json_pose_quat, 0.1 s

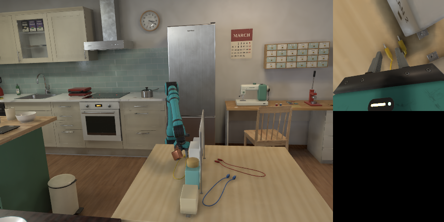R 649 2 15, -27 19 -94, 58 81 0, 38. Base. Camera 2431 -342 776, -97 12 -22, 13 99 -4
{"arm": {"position": [0.649, 0.002, 0.015], "rotation": [0.162, -0.300, -0.939, -0.050], "gripper": 0.038}, "base": [0.000, 0.000, 0.000]}

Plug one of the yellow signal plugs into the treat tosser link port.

{"arm": {"position": [0.650, 0.003, 0.015], "rotation": [0.164, -0.300, -0.938, -0.051]}}
